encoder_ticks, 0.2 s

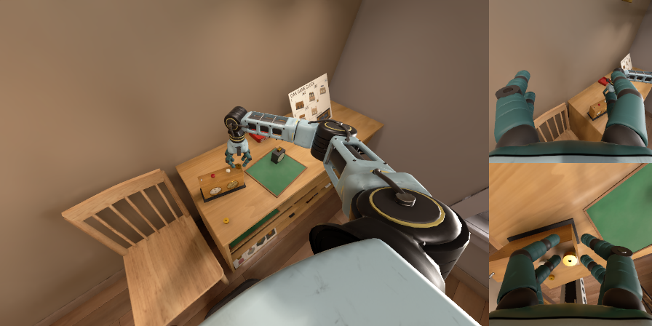R joints 66 47 -74 79 -106 85 -34, 538 -288 132, 0 0 -100, -43 -90 0, 29, tips 18 -23 131, 19 23 131, -19 24 131, -19 -24 131. L joints 25 55 20 141 -98 66 -75, 436 197 561, 79 -60 -14, -61 -79 -1, 112, tips 19 66 131, 19 -66 131, -19 -66 131, -19 66 131. Torso joints 775. Base. Head -33 48. Camera 119 -43 673, 55 -37 -75, -55 -83 0
2798,2584,1209,2951,847,3017,1660,29,18,-23,131,19,23,131,-19,24,131,-19,-24,131,2334,2675,2280,3653,928,2800,1194,112,19,66,131,19,-66,131,-19,-66,131,-19,66,131,775,0,0,2048,1668,2599

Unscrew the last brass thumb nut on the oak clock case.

2777,2605,1233,2975,838,3024,2050,30,18,-23,131,19,23,131,-19,23,131,-19,-23,131,2334,2675,2281,3654,928,2800,1194,112,19,66,131,19,-66,131,-19,-66,131,-19,66,131,775,0,0,2048,1668,2599
